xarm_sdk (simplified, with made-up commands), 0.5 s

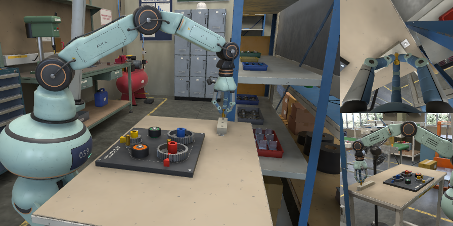R 564 280 65, 0 0 -100, 93 38 0, 8, tips 0 -11 146, 11 6 146, -10 6 146. Base. Camera 573 -834 359, -21 94 -27, 98 22 0
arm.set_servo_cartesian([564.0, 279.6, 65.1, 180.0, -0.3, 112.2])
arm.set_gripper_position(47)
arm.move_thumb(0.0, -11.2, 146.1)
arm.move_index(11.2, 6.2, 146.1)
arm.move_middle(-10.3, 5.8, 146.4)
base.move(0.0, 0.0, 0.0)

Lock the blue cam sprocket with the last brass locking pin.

arm.set_servo_cartesian([534.3, 231.4, 121.6, 180.0, -0.3, 111.8])
arm.set_gripper_position(0)
arm.move_thumb(0.0, -1.1, 140.8)
arm.move_index(-1.9, -1.2, 138.0)
arm.move_middle(3.2, -1.7, 138.0)
base.move(0.1, 0.1, 0.0)
